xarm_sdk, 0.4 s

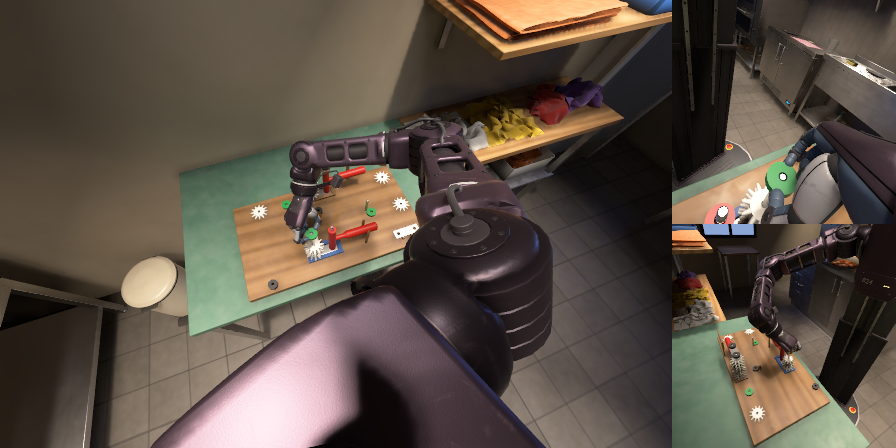R 349 -166 149, -33 -9 -94, -25 97 0, 15, tips 14 19 91, 14 57 92, 5 37 57, -8 35 50, -18 34 46. Base. Head -39 62. Camera 101 -44 711, 37 -30 -88, -64 -77 0
arm.set_servo_cartesian([349.3, -165.5, 149.2, -179.8, -19.7, -165.6])
arm.set_gripper_position(160)
arm.move_thumb(14.1, 19.2, 91.1)
arm.move_index(14.3, 57.1, 92.3)
arm.move_middle(5.1, 36.7, 56.6)
arm.move_ring(-8.1, 35.2, 50.4)
arm.move_little(-18.2, 33.8, 45.8)
base.move(0.0, 0.0, 0.0)
head.move(-39.4, 61.6)

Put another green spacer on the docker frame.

arm.set_servo_cartesian([349.4, -165.1, 111.2, -179.8, -19.7, -165.5])
arm.set_gripper_position(2)
arm.move_thumb(13.4, 21.0, 89.9)
arm.move_index(15.1, 51.7, 90.3)
arm.move_middle(5.2, 36.7, 56.7)
arm.move_little(-18.0, 33.7, 45.9)
base.move(0.0, 0.1, 0.0)
